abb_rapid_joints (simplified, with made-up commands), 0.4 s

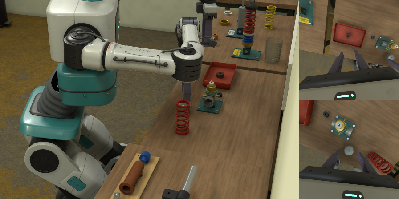R joints 87 13 -89 102 -93 90 -92, 384 7 77, 0 0 -100, 0 -100 0, 73. L joints 91 53 -79 96 92 -102 48, 480 290 165, 0 0 -100, 8 -100 0, 46. Torso joints 218. Base. Camera 249 -1573 932, 0 87 -49, 100 0 0
T_ROB_R: MoveAbsJ [86.6,13.4,-89.3,101.7,-93.2,90.4,-91.8], v10, fine, tool0;
T_ROB_R: g_MoveTo 72.8;
T_ROB_L: MoveAbsJ [91.1,52.9,-78.6,95.8,92.1,-102.1,47.7], v10, fine, tool0;
T_ROB_L: g_MoveTo 45.7;
Set_torso [217.6];
Set_base [0.0,0.0,0.0];

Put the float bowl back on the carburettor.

T_ROB_R: MoveAbsJ [84.1,13.3,-91.6,101.2,-96.2,88.0,-92.0], v80, fine, tool0;
T_ROB_R: g_MoveTo 65.0;
